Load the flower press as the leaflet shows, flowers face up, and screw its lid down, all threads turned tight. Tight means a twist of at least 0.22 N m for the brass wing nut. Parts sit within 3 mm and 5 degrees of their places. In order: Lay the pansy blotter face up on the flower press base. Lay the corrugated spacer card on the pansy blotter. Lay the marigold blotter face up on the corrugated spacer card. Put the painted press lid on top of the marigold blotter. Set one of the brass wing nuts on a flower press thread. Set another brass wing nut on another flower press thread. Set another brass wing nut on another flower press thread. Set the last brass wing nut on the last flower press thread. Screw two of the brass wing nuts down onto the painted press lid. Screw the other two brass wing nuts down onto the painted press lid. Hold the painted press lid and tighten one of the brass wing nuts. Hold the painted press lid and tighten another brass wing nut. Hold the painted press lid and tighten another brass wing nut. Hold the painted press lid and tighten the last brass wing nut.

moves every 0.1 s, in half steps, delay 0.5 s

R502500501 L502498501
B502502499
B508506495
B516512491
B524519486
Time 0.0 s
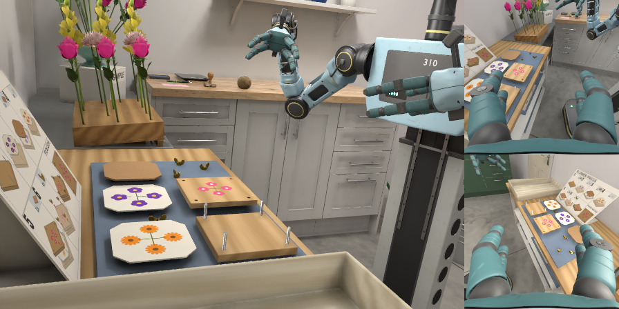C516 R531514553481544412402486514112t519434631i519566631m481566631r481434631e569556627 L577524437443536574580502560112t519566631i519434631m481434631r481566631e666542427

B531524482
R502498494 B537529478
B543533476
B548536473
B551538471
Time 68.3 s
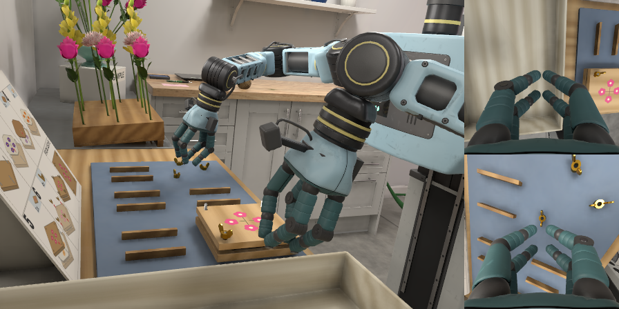C516 R479579502476597500579520558012t519486631i519514631m481515631r481485631e536518564 L523560368467594502469487594002t519509631i519491631m481491631r481509631e604526329

R497532505500500496500
hold
R502506501
hold
hold
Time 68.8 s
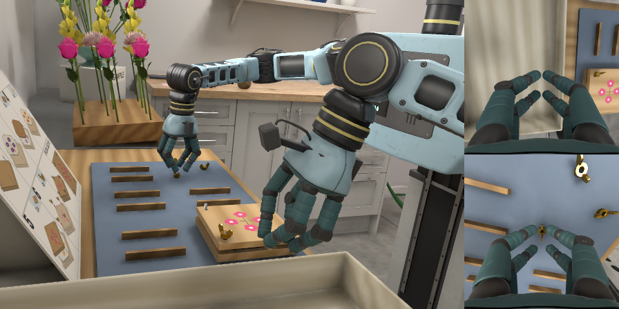C516 R474586504500600500584500555012t519486631i519514631m481515631r481485631e529523558 L522560368467594502469487594002t519509631i519491631m481491631r481509631e605526329

hold
hold
hold
R503498502t500505500i500495500m500494500r500505500
hold
Rt500505500m500494500
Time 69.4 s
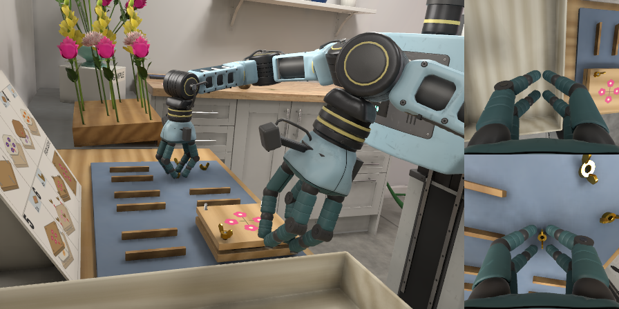C516 R474589505500600500583500555012t519486631i519514631m481515631r481485631e528524557 L522560368467594502469487594002t519509631i519491631m481491631r481509631e605526329

Rt500505500i500495500m500494500r500505500
Rt500505500i500495500m500495500r500505500
Rt500502500i500498500
Rt500502499i500496498m500495498r500504498
Rt500506497i500490495m500489494r500509495
Rt500509495i500485492m500484491r500514492
Rr500514493
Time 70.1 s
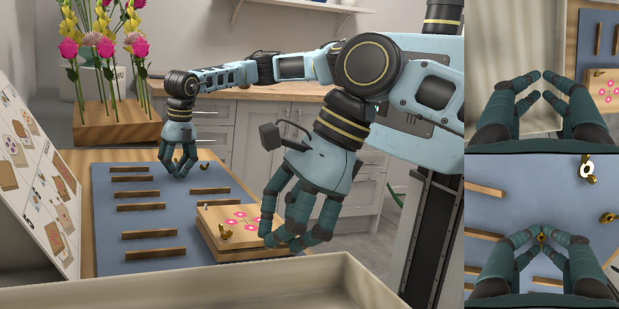C516 R474589505500600500583500555000t519492631i519509631m481507632r481491631e529524558 L522560368467594502469487594002t519509631i519491631m481491631r481509631e605526329

R502494501m500487493
R500470500t500507497i500489495m500489495r500511495
R501440498t499505498i500491496m500491496r500509496
R509408489500498500500
R518394479500492500500
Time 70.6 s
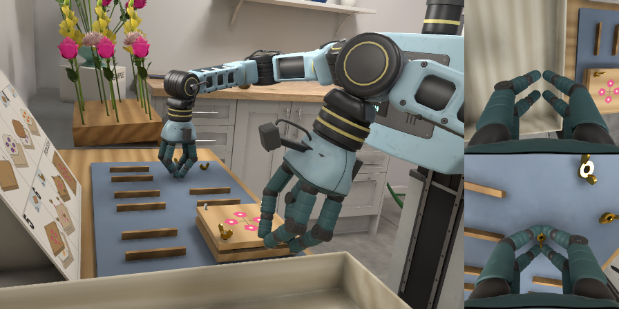C516 R474589505500600500583500555000t519493631i519507631m481505631r481492631e529524558 L522560368467594502469487594002t519509631i519491631m481491631r481509631e605526329

R530412465500480500500t500507497i500490495m500489495r500511495
R543440452500466500500t500508496i500488494m500488493r500512494
R554470437501456498500t500509496i500487494m500486493r500513494
R561486430501450498500
R565496425500448500500m500487493
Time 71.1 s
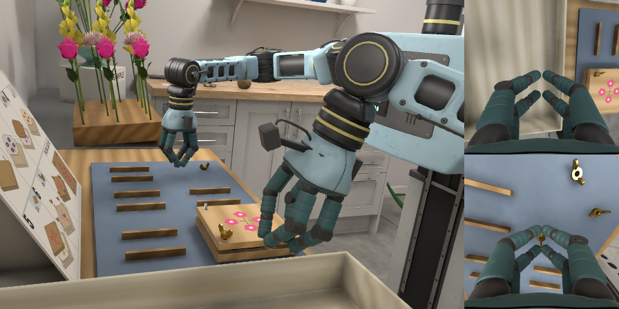C516 R474579504500600500583500555000t518493631i519507631m481506631r481492631e529522558 L522560368467594502469487594002t519509631i519491631m481491631r481509631e605526329

R569498423500448500500t500507497i500489495m500489495r500511495
R569500423500448500500t500506497i500490495m500490495r500510495
R569500423498450499500t500505498i500491496m500491496r500509496
R569500423498450499500t500506497i500490495m500490495r500510495e468508461
R569500423498450499500
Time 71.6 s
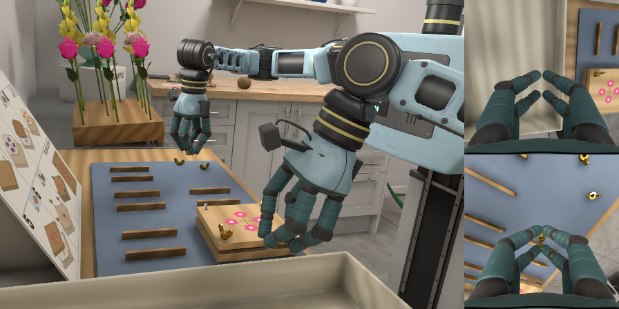C516 R483570493500600500567500575000t519493630i519507631m481506631r481492631e527520556 L522560368467594502469487594002t519509631i519491631m481491631r481509631e605526329

R569500423498448499500
R569500423500448500500
R567500424500448500500
R567500424498448499500
R567498424498450499500
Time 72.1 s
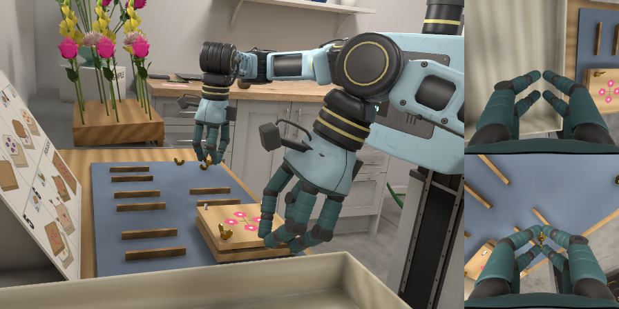C516 R498570476499600500533500594000t519493630i519507631m481506631r481492630e520523548 L522560368467594502469487594002t519509631i519491631m481491631r481509631e604526329

R569500423498450499500
R569500423500450500500
R569500423500448500500
R569500426500448500500
R567500424498448499500
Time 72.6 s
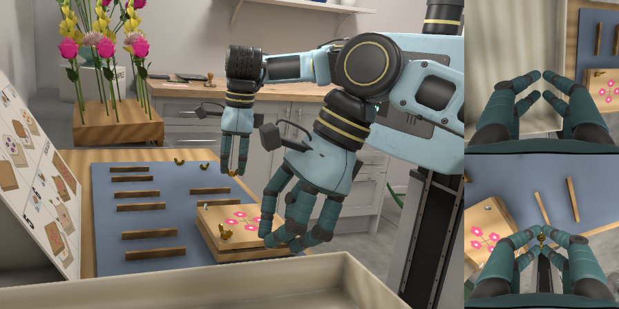C516 R509570462499600500501500600000t519493630i519507630m481506631r481492630e514526539 L522560368467594502469487594002t519509631i519491631m481491631r481509631e604526329

R567500424498448499500e487498409
R567502424498450499500t500507497i500489495m500489494r500511495e489480405
R565510428498454499500t500508497i500487494m500487494r500513494e495478409
R559518434498458499500
R554526442498464499500
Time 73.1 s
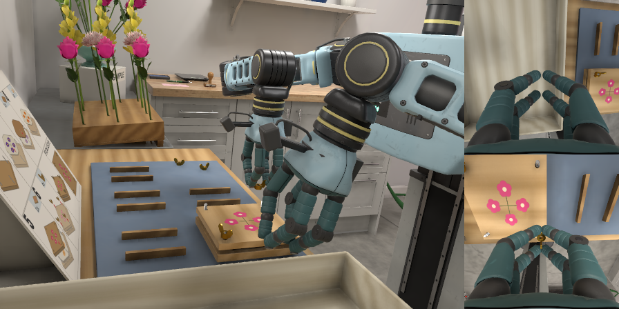C516 R524570444499600500462499593000t519493630i519507630m481506631r481492630e508528518 L522560367467594502469487594002t519509631i519491631m481491631r481509631e604526329

R546528451498470499500m500487493
R533520467
hold
Rt500507497i500489495m500489495r500512495
Rt500505498i500491496m500492496r500509496
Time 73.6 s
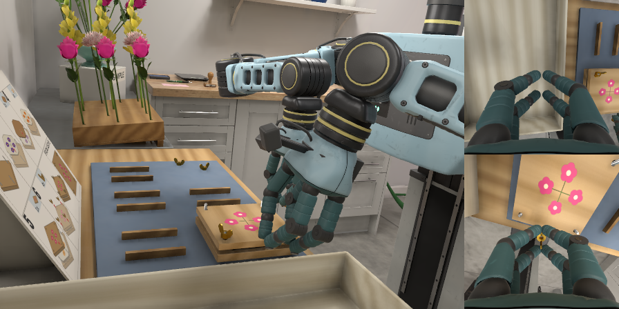C516 R536573430500600500435500576000t519493630i519507630m481506631r481492630e507526500 L523560367467594502469487594002t519509631i519491631m481491631r481509631e605526329

hold
hold
Rm500491496
hold
R500500504
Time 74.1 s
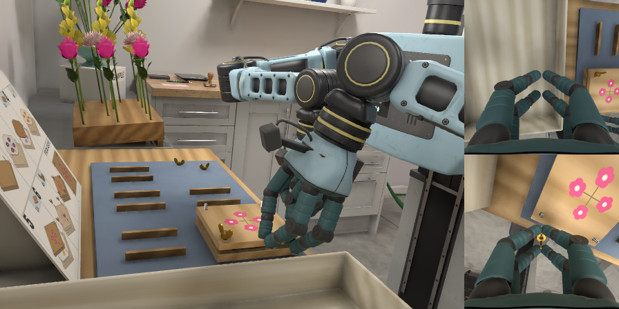C516 R540575425500600500430500571000t519493631i519507630m481506631r481492631e508527494 L523560367467594502469487594002t519509631i519491631m481491631r481509631e604526329

hold
hold
hold
hold
hold
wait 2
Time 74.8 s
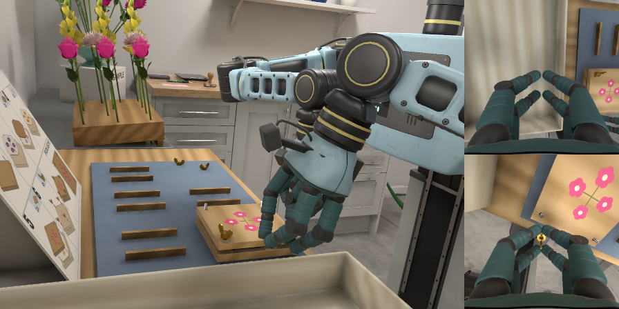C516 R540575425500600500430500571000t519493631i519507631m481506631r481492630e508527495 L523560367467594502469487594002t519509631i519491631m481491631r481509631e605526329

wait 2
R489498491
R478498479
R469498471
R467500469
R475500479
R488500490499498502500
R495502497
R500506500
R501508503
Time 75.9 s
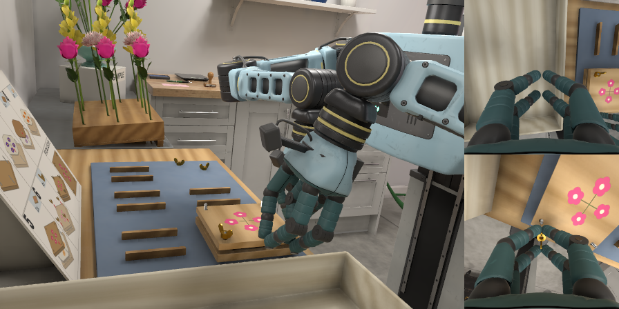C516 R537575422501600500430500571000t519493631i519507631m481506631r481492630e508527492 L523560367467594502469487594002t519509631i519491631m481491631r481509631e605526329

R501508503
R501506503
hold
hold
hold
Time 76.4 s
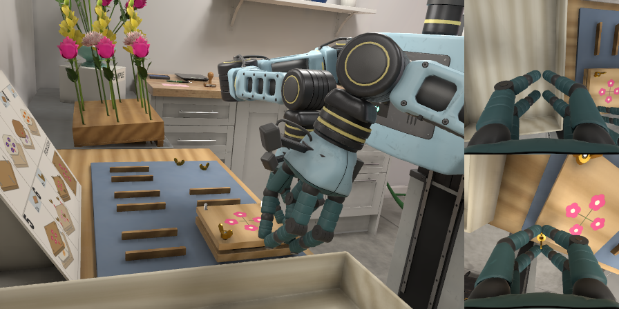C516 R534576420500600500429500570000t519493631i519507631m481506631r481492630e509526492 L523560367467594502469487594002t519509631i519491631m481491631r481509631e605526329

hold
hold
hold
R501502503
R501506503
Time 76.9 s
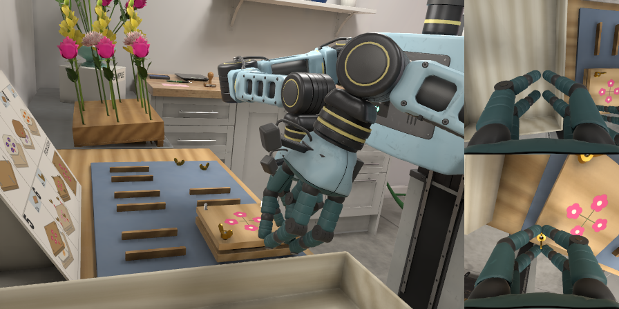C516 R534577420500600500429500570000t519493631i519507631m481506631r481492630e509527492 L523560367467594502469487594002t519509631i519491631m481491631r481509631e605526329

R501508503
R501508503500508500500
R502504501500546500500
R502502501500592500500
R502500501500626500500
R501500503500642500500t499507497i500490496r500510496
R501500503500648500500i500489495m500489495r500512495
R502500501500650500500t499509496i500488494m500487494r500513494e508528498
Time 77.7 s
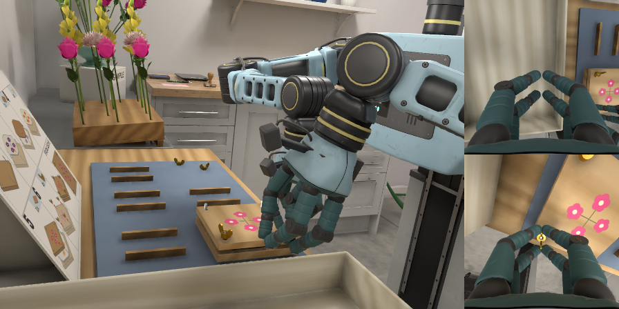C516 R534579420500600500434500575000t519493631i519507630m481506631r481492630e509528492 L523560367467594502469487594002t519509631i519491631m481491631r481509631e605526329

R501500503500650500500i500487494
R501500503500644500500t500507497i500490495m500490495r500510495
R501500503500604500500t500502499i500497499m500496499r500503499e504508498
R501500503500560500500t500499500i500501500m500501500r500499500
Rt500497500i500503500m500503500r500497500
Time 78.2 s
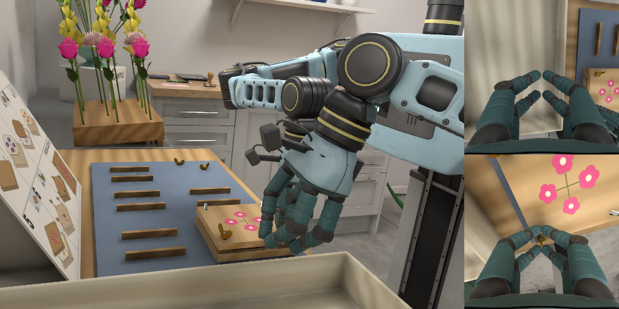C516 R534579420500600500521500598000t518493631i519507630m481506631r481493630e510532492 L523560367467594502469487594002t519509631i519491631m481491631r481509631e605526329

Rt500495500i500505500m500505500r500495500
Rt500494500i500506500m500507499r500493500
Rr500496500
Rt500498500m500503500
R503498502
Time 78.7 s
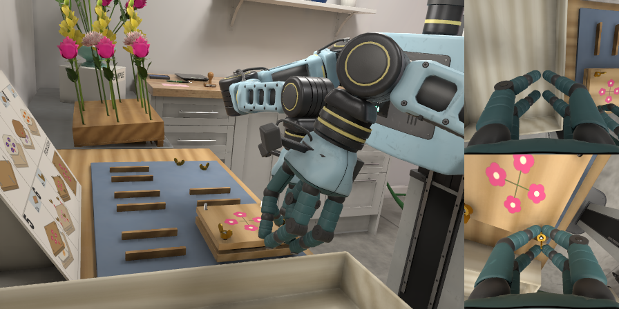C516 R534579420500600500576500565001t518491631i519508631m481508632r481491631e511534492 L523560367467594502469487594002t519509631i519491631m481491631r481509631e604526329

hold
hold
hold
R501472503e495478492
R498446506500502500500e487454499
R488434533497512501500e481450526
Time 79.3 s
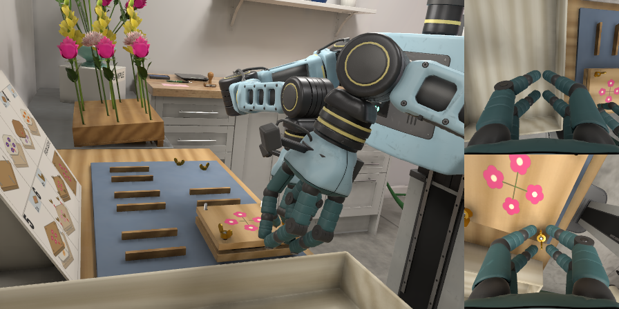C516 R534579420500600500577500564012t518485631i519514631m481515631r481486631e511534492 L523560367467594502469487594002t519509631i519491631m481491631r481509631e605526329

R476442563494524501500e476448568
R463462595492534502500e479456607
R455480614492542502500
R451492625489546502500
R448498628489548502500
R449500631489550502500
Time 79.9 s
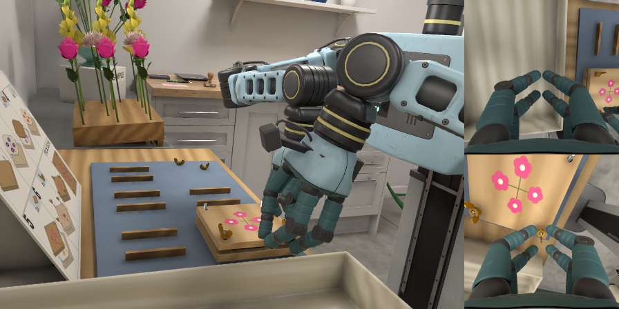C516 R533571422500600499579501561013t518485631i519514631m481515631r481486631e508527495 L523560367467594502469487594002t519509631i519491631m481491631r481509631e605526329

R448502633492550502500
R448502633492550502500
R448502633492550502500
R449502631491550503500
R449502631491550503500
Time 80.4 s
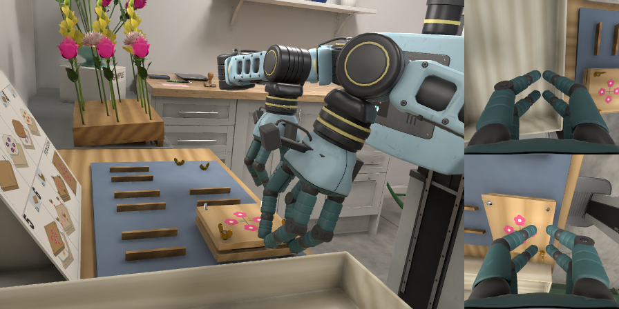C516 R524568444497600491593506536013t518485631i519514631m481515631r481486631e509524525 L522560367467594502469487594002t519509631i519491631m481491631r481509631e605526329

R450502630491550503500
R448500628489550502500
R448500628489550502500
R448500628491548503500
R448502628491548503500
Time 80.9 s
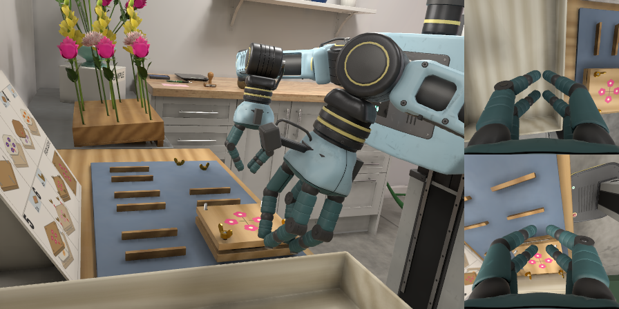C516 R513568470491599486600509501013t518485631i519514631m481515631r481486631e526520556 L522560368467594502469487594002t519509631i519491631m481491631r481509631e605526329

R448506628491548503500
R447514630489550502500
R451522628486548500500e575472513
R455524614486542500500e558482509
R464522593489534502500e536494504
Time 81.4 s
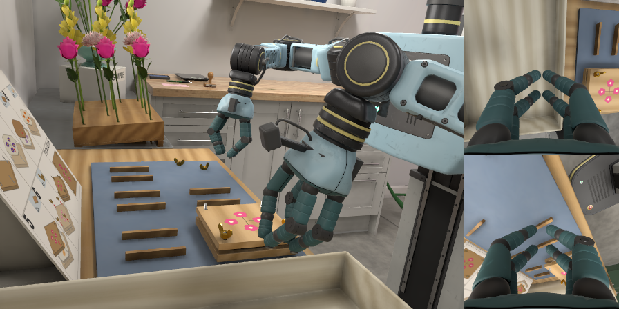C516 R502569495485597482594509467013t518485631i519514631m481515631r481486631e551510572 L522560368467594502469487594002t519509631i519491631m481491631r481509631e605526329

R477514561494522501500
R489508531
hold
hold
hold
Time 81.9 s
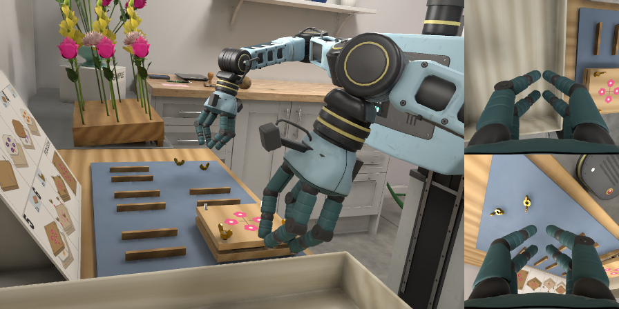C516 R493572518479596479580505441013t518485631i519514631m481515631r481486631e564505575 L522560368467594502469487594002t519509631i519491631m481491631r481509631e604527329

hold
hold
hold
hold
R504498498
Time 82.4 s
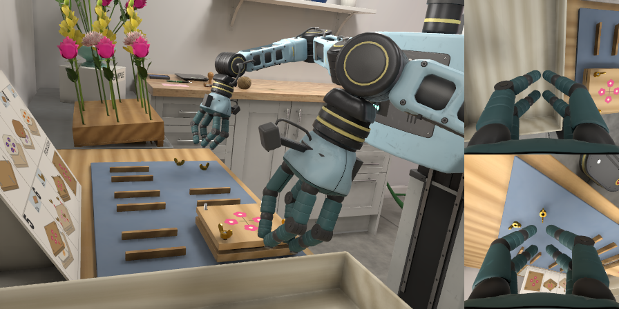C516 R489574525477595479574504433013t518485631i519514631m481514631r481486631e567504575 L522560368467594502469487594002t519509631i519491631m481491631r481509631e605526329

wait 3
R501510498504502493500
R501522498512502484500
R501534498521504475500
R501544498527504470500
R503546499528506468500
R502546501526506471500
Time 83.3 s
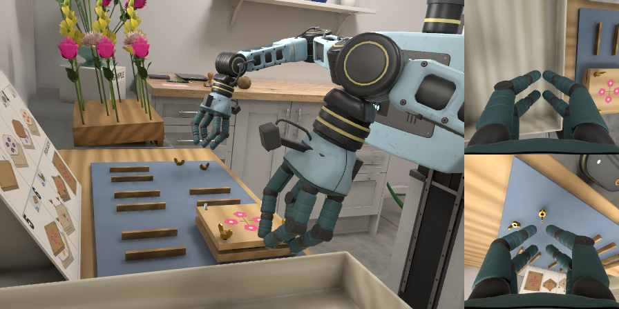C516 R490574525477595479574503433013t518485631i519514631m481514631r481486631e566504575 L522560368467594502469487594002t519509631i519491631m481491631r481509631e605526329

R503546499519504481500
R503546499
R503534499
hold
hold
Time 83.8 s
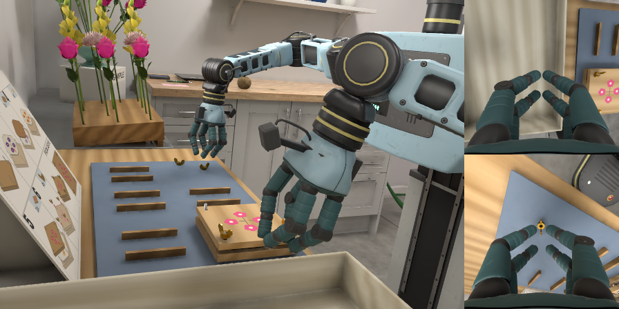C516 R490582525496600495572500431013t518485631i519514631m481514631r481486631e552510572 L522560368467594502469487594002t519509631i519491631m481491631r481509631e605526329

hold
hold
hold
hold
R502500501
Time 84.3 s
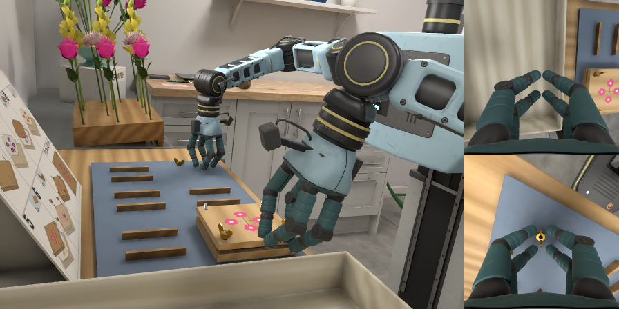C516 R490589525500600500572500430013t518485631i519514631m481514631r481486631e548512571 L522560368467594502469487594002t519509631i519491631m481491631r481509631e605526329

R501500503t500505500i500496500m500494500r500504500
hold
Rt500505500i500496500m500494500r500504500
R502498501t500505500i500496500m500494500r500504500
Rt500505500i500496500m500495500r500504500
Rt500505500i500496501r500504501
Rt500502499i500497499m500496498r500503499
Rt500505497i500491496m500490495r500508496
Rt500508495i500486492m500485492r500513493
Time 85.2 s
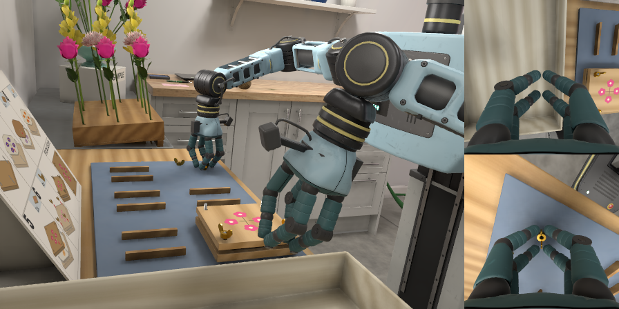C516 R490589526500600500572500430004t518490631i519511631m481509631r481489631e548512571 L522560368467594502469487594002t519509631i519491631m481491631r481509631e605526329

Rt500509495r500514492
R503494499r500513493
R503470499t500508496
R504440498r500512494
R506410490500498500500
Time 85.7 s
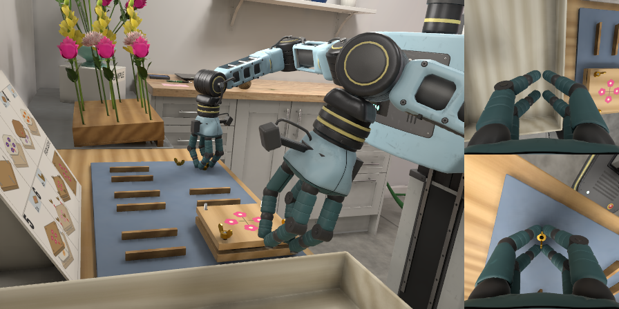C516 R490589526500600500572500430000t518494631i519508631m481506631r481492631e548512571 L522560368467594502469487594002t519509631i519491631m481491631r481509631e605526329

R513396480500494500500
R518412469500480500500
R524440459500466500500
R529468447498456499500
R533486441499452497500
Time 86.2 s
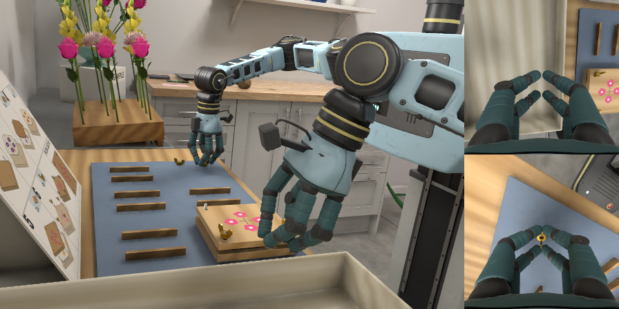C516 R490583526500600500572500430000t519494630i519508630m481505631r481492630e550511571 L522560368467594502469487594002t519509631i519491631m481491631r481509631e605526329

R536496437501450498500
R537498436500450500500
R538500434500450500500
R538500434498450499500
R538500434498450499500
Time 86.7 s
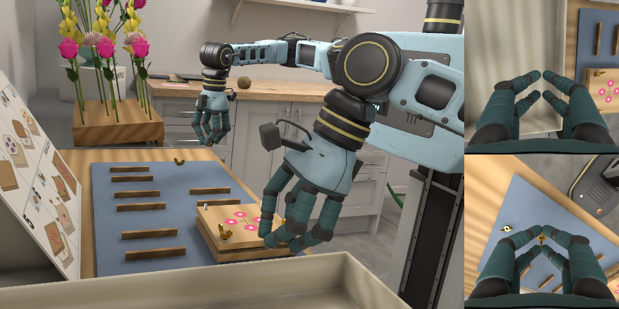C516 R494570518500600500583500444000t519494630i519508630m481505631r481492630e549510571 L522560368467594502469487594002t519509631i519491631m481491631r481509631e605526329

R537500431498450499500
R537500431500450500500
R538500434500450500500
R538498434500450500500
R538498434498450499500
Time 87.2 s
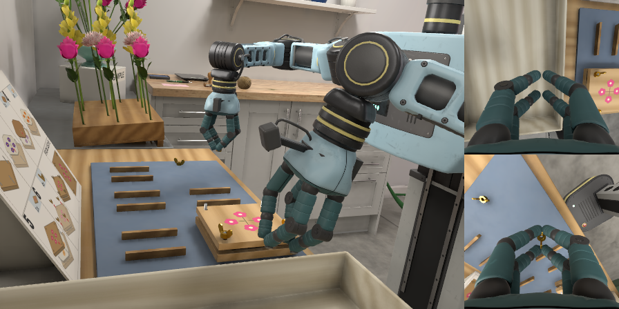C516 R500570506500600500596500473000t519494630i519508630m481505631r481492630e544512569 L522560368467594502469487594002t519509631i519491631m481491631r481509631e605526329

R538498434498450499500
R538500434498448499500
R538500434499448502500e449518450
R538500434499450502500
R538500434500450500500
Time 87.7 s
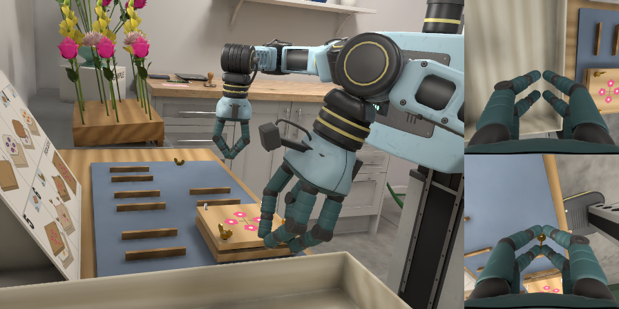C516 R508570492500600501599500511000t519494630i519508630m481505631r481492630e533518562 L522560368467594502469487594002t519509631i519491631m481491631r481509631e605526329

R538500434498450499500
R538500434498450499500
R538500434498450499500
R538500434500450500500
R536500433500450500500
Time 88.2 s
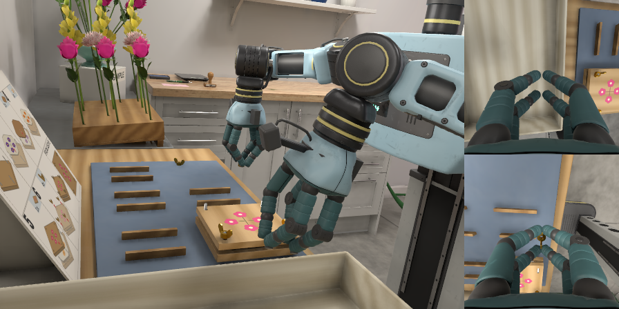C516 R515570478500600500589500545000t519494630i519508630m481505631r481492630e523522552 L522560368467594502469487594002t519509631i519491631m481491631r481509631e604526329

R537502436500450500500
R537504436498450499500
R538512434497452501500
R539520432497456501500t500507497i500486494r500513494
R536524437497462501500
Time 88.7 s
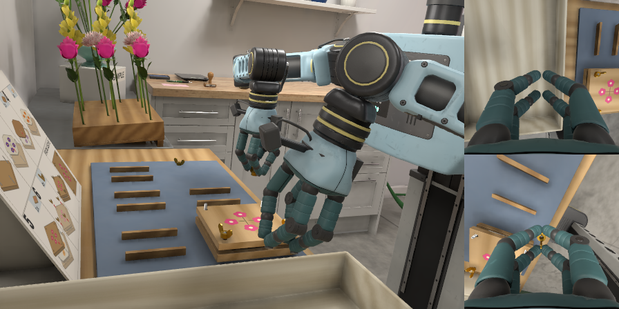C516 R522570464500600501568499573000t519494630i519508630m481505631r481492630e514526538 L522560368467594502469487594002t519509631i519491631m481491631r481509631e604526329

R533526445500470500500
R523518465500480500500
R514510483
hold
hold
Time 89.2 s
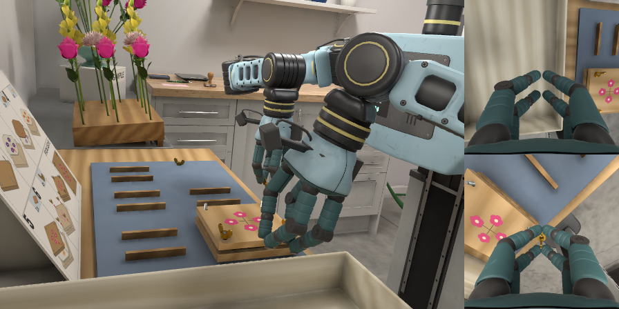C516 R529572451500600500541499591000t519494630i519508630m481505631r481492630e509529522 L522560367467594502469487594002t519509631i519491631m481491631r481509631e604526329

R502500501497500501500
hold
hold
hold
hold
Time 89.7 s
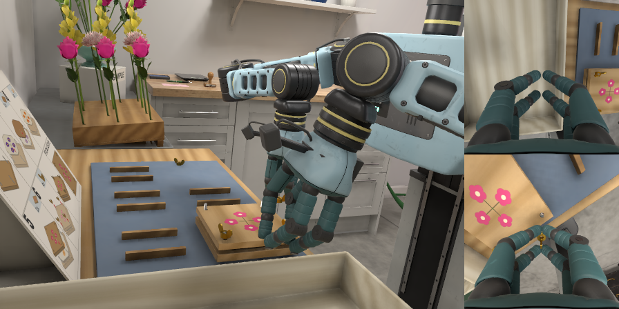C516 R532575445500600501530499595000t519494630i519508631m481505631r481492630e508531516 L522560367467594502469487594002t519509631i519491631m481491631r481509631e605526329

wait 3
R485500509
R470500514
R458500518
R457500520
R469498516
R484500511
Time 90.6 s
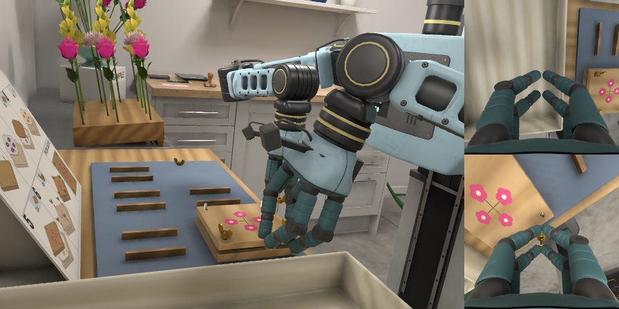C516 R532575445500600500530500595000t519494630i519508631m481505631r481492630e508531516 L522560367467594502469487594002t519509631i519491631m481491631r481509631e605526329

R494502506
R499506502
R502510501
R502510501
hold
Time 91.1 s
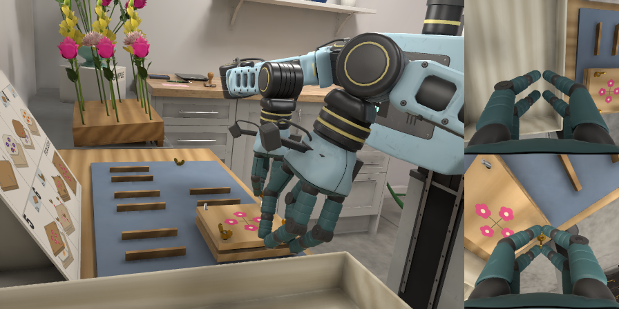C516 R525575448500600500530500595000t519494630i519508631m481505631r481492630e509529522 L522560367467594502469487594002t519509631i519491631m481491631r481509631e605526329

hold
hold
hold
Ri501486492m501487493
hold
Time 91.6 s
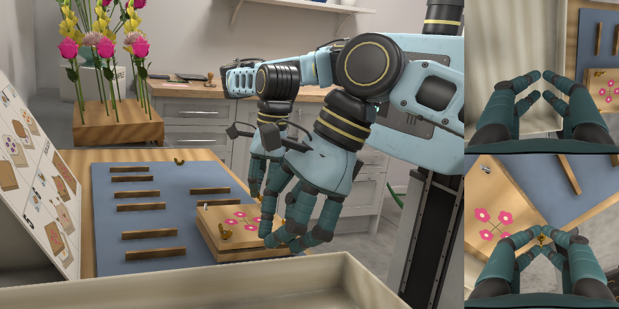C516 R525577448500600500530500595000t519494630i519508631m481505631r481492630e509530522 L522560367467594502469487594002t519509631i519491631m481491631r481509631e605526329

hold
hold
hold
R501500503
hold
hold
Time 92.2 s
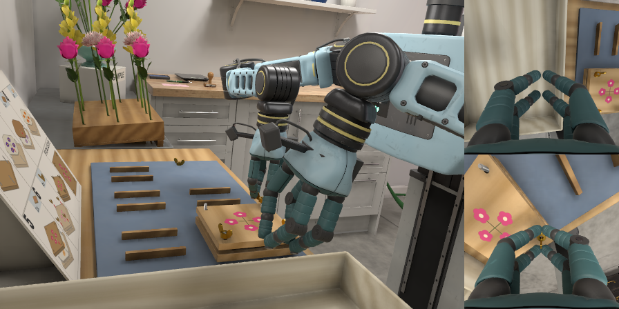C516 R525577448500600500530500595000t519494630i519508630m481505631r481492630e509530522 L522560367467594502469487594002t519509631i519491631m481491631r481509631e605526329

R501502503
R501506503
R501508503
R501508503500508500500
R501506503500546500500
R501502503500590500500
R501500503500624500500i501487494m501487494r501513493
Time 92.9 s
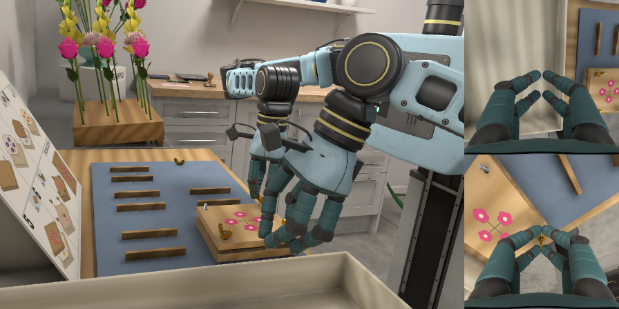C516 R525577448500600500530500595000t519494630i519508630m481505631r481492630e509530523 L523560367467594502469487594002t519509631i519491631m481491631r481509631e605526329

R501500503500642500500
R501500503500648500500e505514496
R501500503500650500500
R501500503500650500500
R501500503501644498500t500506497i501490495m501490495r501510495
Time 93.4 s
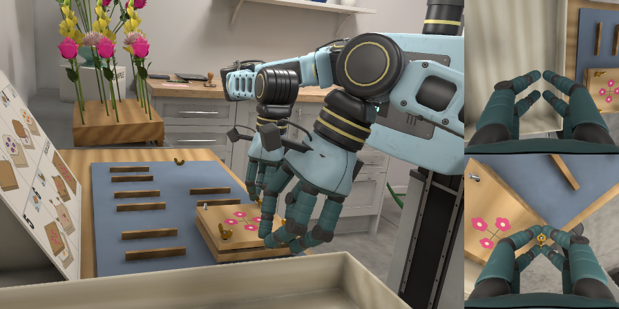C516 R524579448500600500556500583000t519493631i519507630m481505631r481492630e510532523 L522560367467594502469487594002t519509631i519491631m481491631r481509631e605526329

R501500503501606498500t500502500i500497499m500497499r500503499
Rt500499500i500501500m500501500r500499500
R502500504500526500500t500497500i500503500m500503500r500497500
Rt500495500i500505500m500505500r500495500
Rt500494499i500506500m500508499r500493500
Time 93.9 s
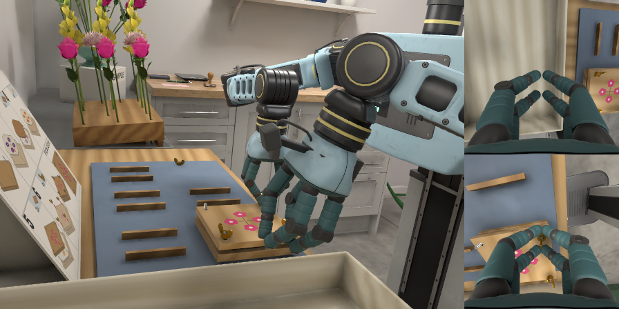C516 R524579448500600500600500496000t519493631i519507630m481505631r481492630e511536522 L522560367467594502469487594002t519509631i519491631m481491631r481509631e605526329

Rt500495500i500504501r500496501
Rt500498500m500504500
hold
hold
R502472501e492480497
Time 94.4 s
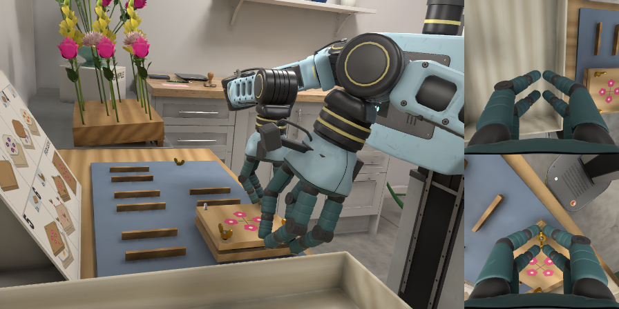C516 R524579448500600500592500461006t519489631i519511630m481510631r481489630e512537522 L522560367467594502469487594002t519509631i519491631m481491631r481509631e605526329

R500448504500498500500e484454499
R490436520501490503500e484438514
R480440539505478503500e488428533
R471458560507468504500e501442553
R464478574508460505500e513456565
